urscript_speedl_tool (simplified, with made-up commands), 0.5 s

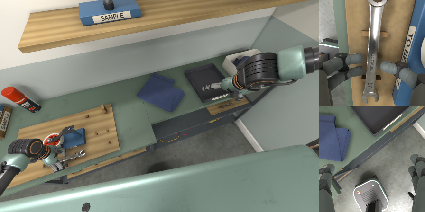R 272 447 349, 5 91 41, 96 7 -27, 126, tips 0 -75 146, 12 74 147, -12 74 147. L -498 728 125, 0 100 0, -34 0 94, 26, tips 0 22 129, 12 -21 131, -12 -21 131. Base. Camera 1574, 0 85 53, 100 0 0

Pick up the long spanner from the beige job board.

right: speedl(in_tool([0.000, 0.000, 0.000, 0.00, 0.00, 0.00]), a=5)
right: rq_move(0)
right: set_thumb([0.000, 0.000, 0.000])
right: set_index([0.000, 0.000, 0.000])
right: set_middle([0.000, 0.000, 0.000])
left: speedl(in_tool([0.000, 0.000, 0.005, 0.00, 0.00, 0.00]), a=5)
left: rq_move(226)
left: set_thumb([0.000, -0.013, 0.000])
left: set_index([0.000, 0.010, 0.000])
left: set_middle([0.000, 0.010, 0.000])
set_base([0.000, 0.000, 0.000])
